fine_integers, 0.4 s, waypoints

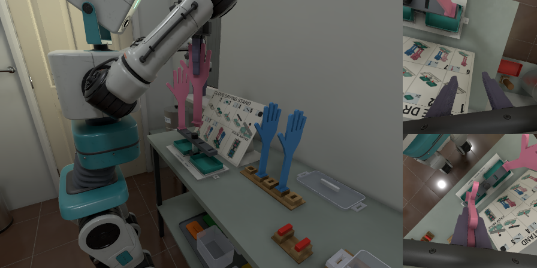R 370 -75 415, 0 0 -100, 80 60 -1, 8. L 564 240 259, 0 0 -100, -37 93 0, 54. Base. Camera -17 -749 497, 48 79 -39, 86 -51 2
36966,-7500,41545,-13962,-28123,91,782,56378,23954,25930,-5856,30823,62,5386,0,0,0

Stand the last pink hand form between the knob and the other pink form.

38878,2739,39408,-7227,-30609,-29,0,56396,23925,25902,-5706,30881,36,5386,-1,4,-4
